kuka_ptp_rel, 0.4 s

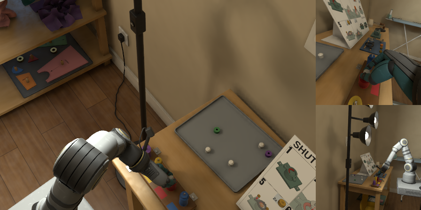R joints 38 19 57 140 98 -64 13, 404 -47 75, 55 -11 -83, -19 -98 0, 2, tips 14 28 104, 13 48 105, 5 38 52. Torso joints 468. Base. Camera 33 -413 1214, 37 43 -83, 76 -66 0

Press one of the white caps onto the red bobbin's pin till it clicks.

PTP_REL {A1 -1.23, A2 2.25, A3 -1.28, A4 -0.21, A5 -1.84, A6 -1.04, A7 1.63}
GRIP(2.9)
SET_thumb({thumb_x -1.2, thumb_y -23.9, thumb_z 10.6})
SET_index({index_x -5.0, index_y 25.0, index_z 12.2})
